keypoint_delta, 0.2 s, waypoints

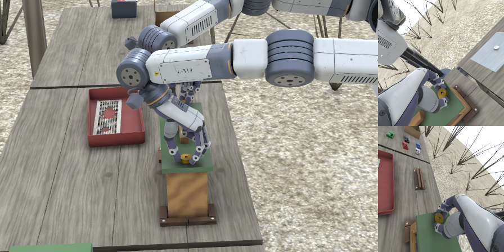R -32 686 1494, -1 100 1, 59 0 81, 19, tips 15 30 124, 24 65 125, 5 63 124, -10 43 56, -22 42 51. L -16 686 1203, 0 100 1, -99 0 16, 19, tips 16 -29 124, 23 -63 124, 6 -64 125, -10 -43 56, -22 -42 51. Base. Camera 850, -1 45 89, 100 1 0

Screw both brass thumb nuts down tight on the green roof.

R499499503502500492498501505t500497500i500503500m500503500r500500500l500500500 L501499501495500496505500506t500503500i500497500m500498500r500501500l500500500 B500499500
